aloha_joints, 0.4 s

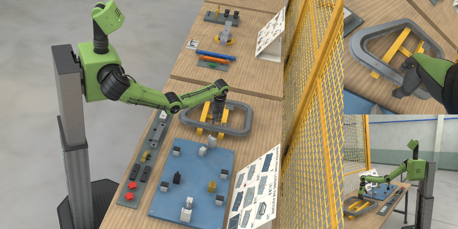R joints 52 -7 50 -95 -51, 634 -107 80, -23 -43 -87, 52 71 -48, 64, tips 15 9 125, 21 88 126, 4 88 125, -12 91 122. Torso joints 777. Base. Camera -248 -1467 1403, 32 70 -63, 93 -35 8
[0.914, -0.118, 0.869, -1.652, -0.886, 0.67, 0.015, 0.009, 0.125, 0.021, 0.088, 0.126, 0.004, 0.088, 0.125, -0.012, 0.091, 0.122, 0.777, 0.000, 0.000, 0.000]

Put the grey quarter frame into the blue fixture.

[0.914, -0.117, 0.869, -1.651, -0.886, 0.75, 0.015, 0.004, 0.125, 0.021, 0.091, 0.126, 0.004, 0.090, 0.125, -0.012, 0.091, 0.122, 0.777, 0.000, 0.000, 0.001]
